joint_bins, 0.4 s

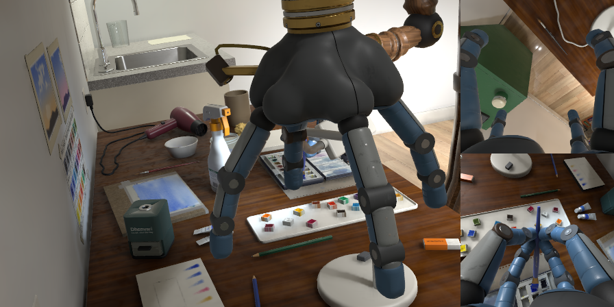R joints -19 -17 2 115 40 -62 69, 490 49 124, 35 70 -63, 60 -68 -42, 8, tips 0 -14 177, 14 2 177, 2 14 177, -13 -2 176. L joints 2 62 69 72 -56 -99 24, 680 661 288, 0 0 -100, 0 -100 0, 195, tips 0 110 179, 110 0 179, 0 -110 179, -110 0 179. Torso joints 502. Base. Camera 848 1082 526, -17 -93 -34, -97 22 -12

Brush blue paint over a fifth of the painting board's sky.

128 129 128 134 126 123 133 0 128 128 128 128 128 128 128 128 128 128 128 128 128 128 128 128 128 128 128 255 128 128 128 128 128 128 128 128 128 128 128 128 128 128 128 128
